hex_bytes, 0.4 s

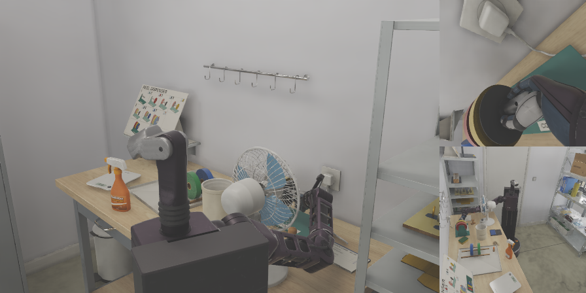R 269 668 1461, -68 1 73, 50 73 46, 32, tips 12 15 104, 20 59 106, 6 59 105, -9 36 47, -18 35 43. Base. Camera 783, 0 31 95, 100 1 0

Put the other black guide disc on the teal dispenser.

7FE7FC8278008008007D17EF731810805887810809888812800800800800800800800800800
